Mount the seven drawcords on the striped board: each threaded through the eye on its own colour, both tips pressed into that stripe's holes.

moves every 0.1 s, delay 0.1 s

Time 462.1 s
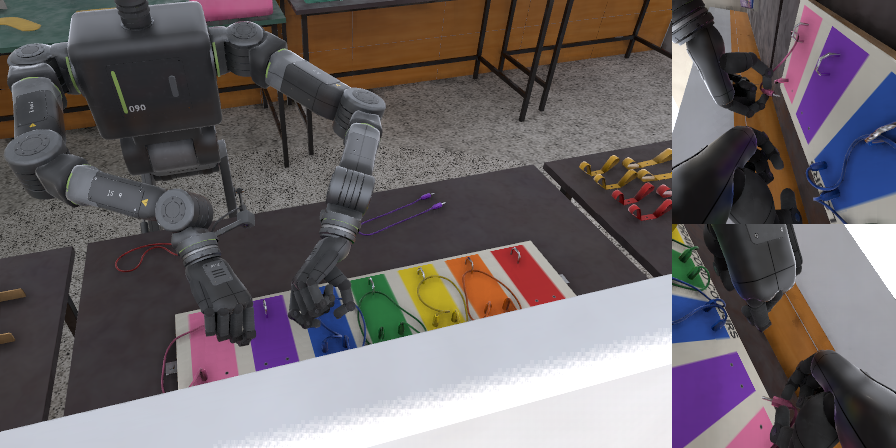C540 R460667371497591459569473433000t518534606i519556608m507543567r490541559l479540554e371625438 L498665379533571437589501547013t518473606i518433608m507457574r490460566l479460560e511634496

R500495493488490513500t501503499i501497499m500501499r500501499
R500496494488490513500t500502499i500497499
R499498495488489513500i500496499r500501500
R497500496488489513500
R495501496488489513500t500503499
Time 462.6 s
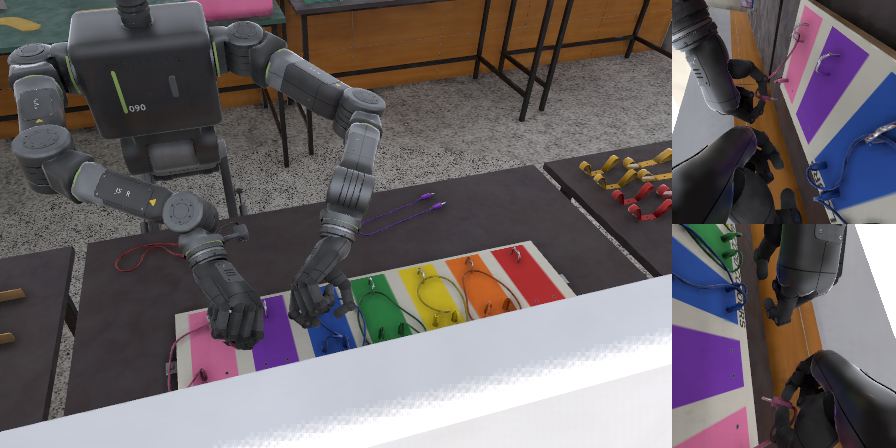C540 R460666367486577437587479456001t518534606i519556608m507544566r490542559l479540554e373624439 L498665379533571437588501547013t518473606i518433608m507457574r490460566l479460560e511634496

R494504498488489512500e495506499
R492506500488489513500e492512498
R491509501488489513500
R490510501488490513500e489513497
R491511502489491511500e490514499
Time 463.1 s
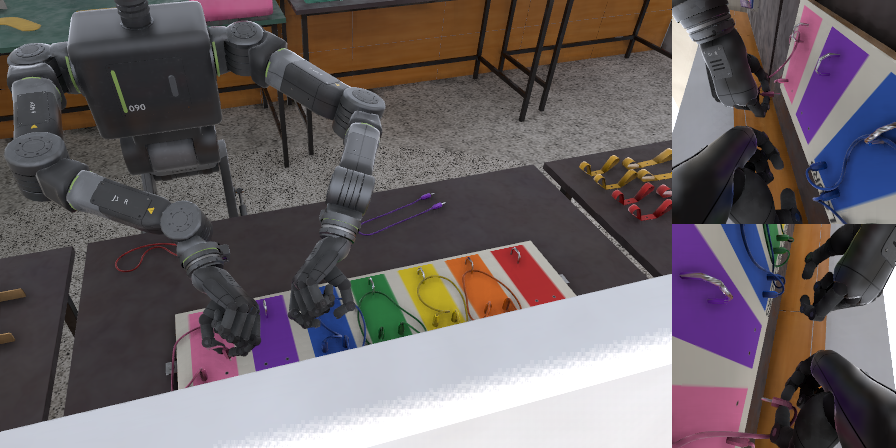C540 R457669365485558420597493477001t517534606i519556608m507544566r490542559l479540554e368628437 L498665379533571437589501547013t518473606i518433608m507457574r490460566l479460560e511634496

R493513502492493508500e493513500
R495510501495496505500e498508501
R497506501
hold
R499499501
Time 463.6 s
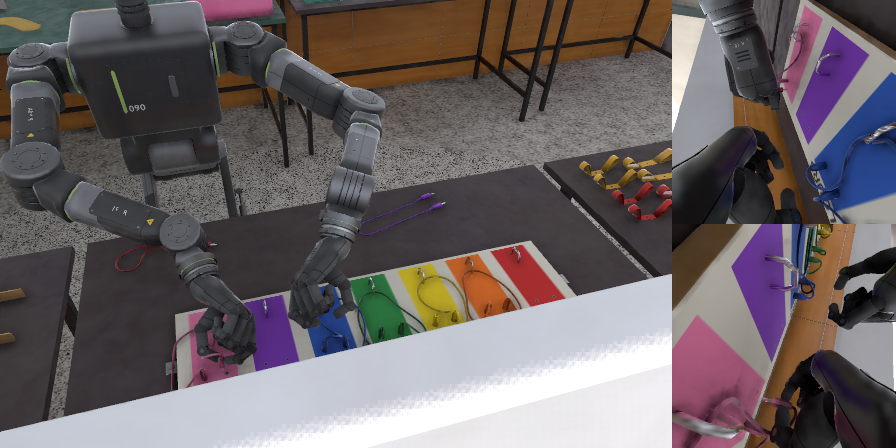C540 R455673365486549414599500483001t517534606i519556608m507544566r490542559l479540554e366631437 L498665379533571437589501547013t518473606i518433608m507457574r490460566l479460560e511634496

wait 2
R500501501500499497500
R500503501500499495500
R500504500500500495500
R500503500
R500504501
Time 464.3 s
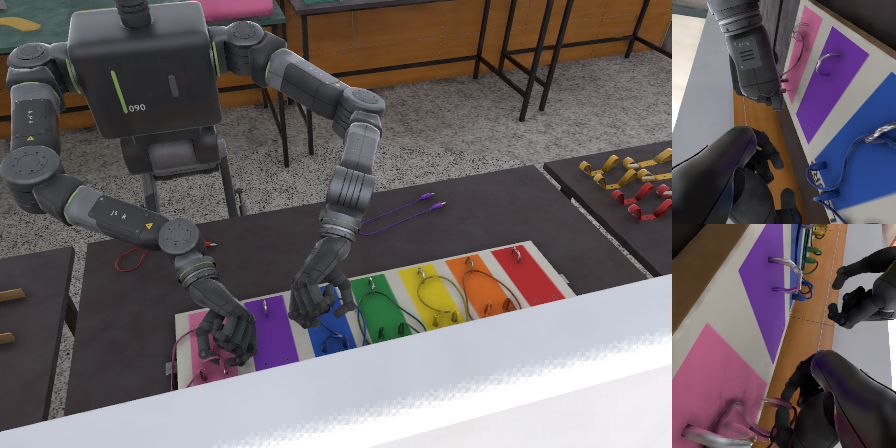C540 R456675365489551414599494484001t517534606i519556608m507544566r490542559l479540554e365634437 L498665379533571437588501547013t518473606i518433608m507457574r490460566l479460560e511634496

R499504501
hold
R498501501
hold
Ri501496498
